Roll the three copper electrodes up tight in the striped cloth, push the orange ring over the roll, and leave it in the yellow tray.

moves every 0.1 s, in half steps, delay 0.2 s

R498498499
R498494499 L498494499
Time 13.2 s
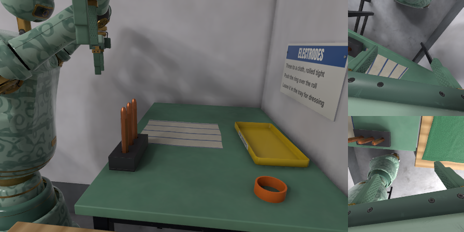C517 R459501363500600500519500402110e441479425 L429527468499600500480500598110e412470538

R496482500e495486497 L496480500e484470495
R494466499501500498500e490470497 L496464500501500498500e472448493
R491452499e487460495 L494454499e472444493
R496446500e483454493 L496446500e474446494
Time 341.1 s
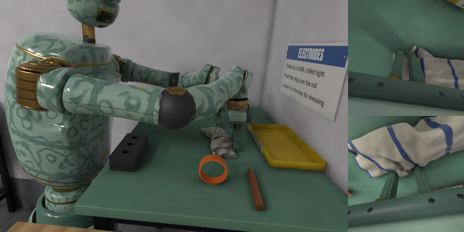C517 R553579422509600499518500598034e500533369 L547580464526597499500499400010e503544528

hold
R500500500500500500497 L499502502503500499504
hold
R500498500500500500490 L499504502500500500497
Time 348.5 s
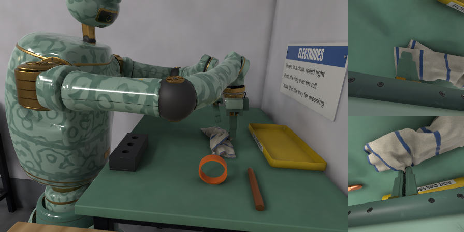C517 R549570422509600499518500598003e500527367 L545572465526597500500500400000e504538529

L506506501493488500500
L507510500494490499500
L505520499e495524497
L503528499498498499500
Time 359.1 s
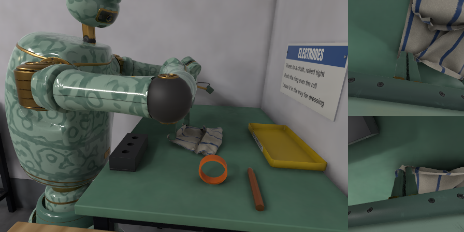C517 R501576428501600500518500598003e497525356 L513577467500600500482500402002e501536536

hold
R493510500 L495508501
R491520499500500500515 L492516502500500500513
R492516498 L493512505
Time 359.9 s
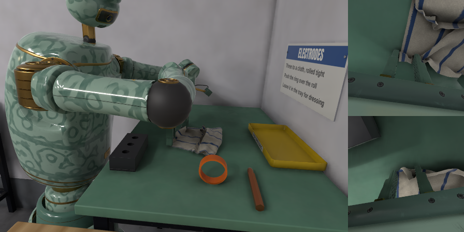C517 R499579427500600500518500598036e497527355 L512579468500600500482499402030e500538538

R489482498500500500496 L485480510501500498497
R495466497499500497500 L497456505
R507452492500500496495 L514438499500500496496
R520446489500500496500 L535440492500500493500
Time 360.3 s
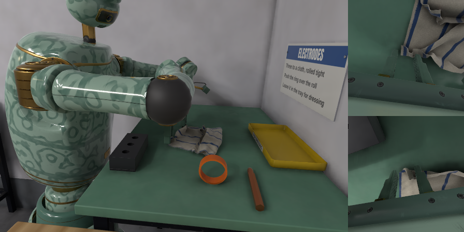C517 R497575426501600500518500598035e496523354 L510574470501600500482500402031e500534540

R529450487499500495500 L554454487498500492497
R546464480499500495500 L574470485499500490500
R561480475498500492496e494500487 L578482485499500490500
R570488471498500492500e495512485 L551490488498500492500
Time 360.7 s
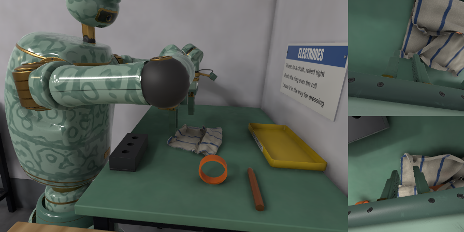C517 R502566424504600500518500598030e495517353 L520564468506600499482500402026e502528537

R567490472498500492500
R541494482
hold
hold
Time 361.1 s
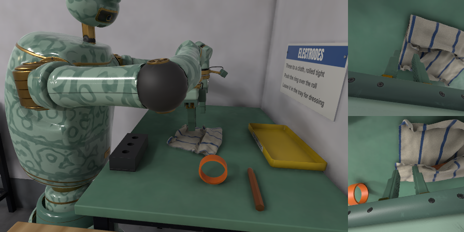C517 R517563418509600498518500598026e494518349 L529563466510599498482500402026e503528533

hold
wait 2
R497498501
hold
hold
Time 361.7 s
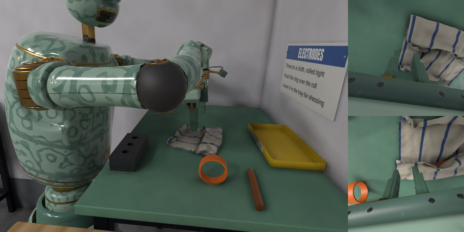C517 R517563417510599498518500598026e494518349 L529563466510599498482500402026e503528533

hold
R499518497505500515500 L498522487502500508510
R500538493509500528500 L496542475504500516518e512528468
R500546488510500534500 L497548470503500518500
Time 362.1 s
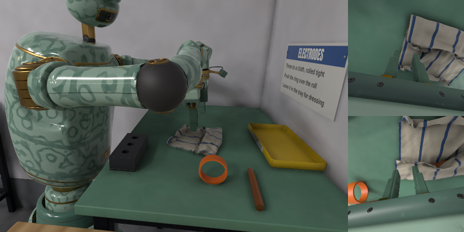C517 R517564417505600499518500598026e494519349 L528565465508600499482500402026e504529532

R499544490509498533500 L494544474503500515500
R499540495505498519500 L494532487501500510500
R498536499 L498522496
R500528500 L498518499
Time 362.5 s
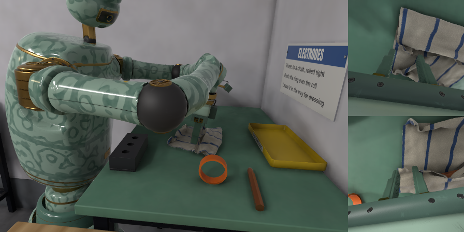C517 R517575415483598505517498598026e494528349 L528574460496600501482500402044e506535525

R500518500 L498516499
R497514501 L497518501
R497510501 L499516502
R500504500 L500510500
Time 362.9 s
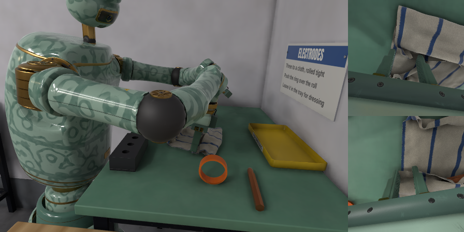C517 R517579415483598505517498598026e494531349 L528578460496600501482500402044e505537525

R500502500
hold
hold
R499502502502500501495 L498498499500500500491
R501502503502500501490 L499498497500500500490
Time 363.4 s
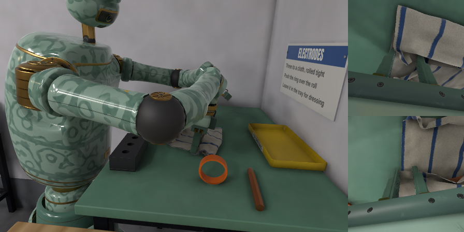C517 R517580415484599505518498598026e494532349 L528580460496600501482500402044e505539525

R500502504 L499500497501500498490
R500502504500500500494 L499500497501500498490
R500502504 L499498497500500500492
R498502503500500500497 L499498497500500500490
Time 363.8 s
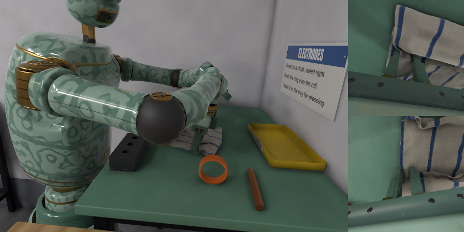C517 R518580416483598506518497598011e494532349 L528580459497600501482500402024e505539525

R498502503 L498500496500500500492
R500502504500500500495 L498500496500500500493
R500502504
R498502503 L499498497500500500495
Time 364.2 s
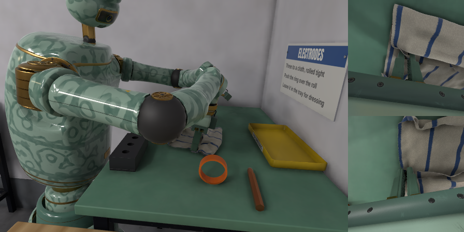C517 R518580417483598506518497598003e494532350 L527580458497600501482500402004e505539524

R499500502
R500496500 L503494499
R505480499498500492500 L509478501498500496500
R512464495495500485500 L513462501498500492500
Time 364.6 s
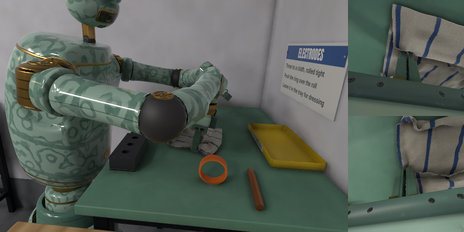C517 R518580417483598506518497598003e494532350 L528579458496600501482500402002e506539524

R513456494493502484500 L514456499499500490500
R513460494493500484500 L513460498498500492500
R508476498495500488500 L509474501
hold
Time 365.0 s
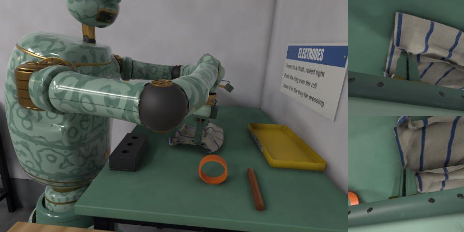C517 R521572416495600501518500598003e495525350 L531571458503600499482500402002e506533524

R498498499500500500500 L500498500
R498498499
hold
hold
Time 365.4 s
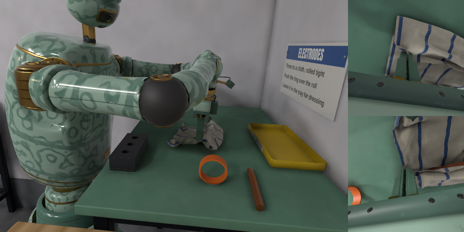C517 R521571416497600501518500598003e495524350 L532570458503600499482500402002e506533524

hold
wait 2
R492510498
R484524495
R481528496
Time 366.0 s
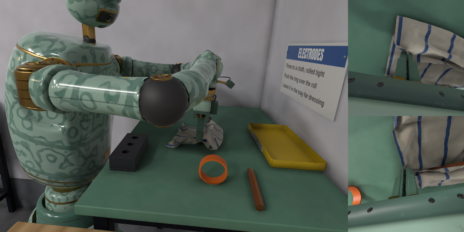C517 R521571416497600501518500598003e494525350 L531570458503600499482500402002e506533524

R483526497500500500512
R487516495
R492506493500500500515
R495500493
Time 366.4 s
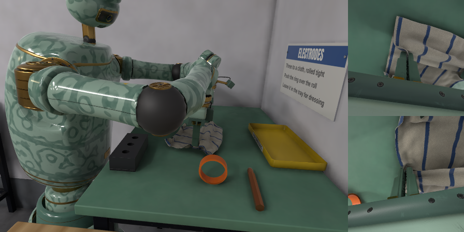C517 R518577415497600501518500598015e493529347 L531570458503600499482500402002e506533524

R496496495
R491478495
R488458497498500499492 L503496499501500498500
R490450501498500492500 L520476498499500490500
